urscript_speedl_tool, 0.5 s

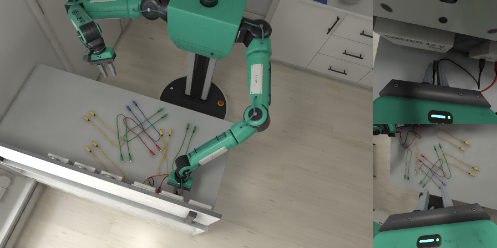R -284 1122 712, 25 89 -37, -96 27 -1, 31. L 34 1402 227, -13 89 -43, -96 1 29, 12. Base. Camera 1468, 5 92 39, 100 -6 0

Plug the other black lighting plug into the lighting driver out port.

speedl(in_tool([0.000, 0.000, 0.000, 0.00, 0.00, 0.00]), a=5) # right
rq_move(183) # right
speedl(in_tool([0.035, -0.009, 0.010, 0.00, 0.09, 0.00]), a=5) # left
rq_move(255) # left
set_base([0.000, 0.000, 0.000])
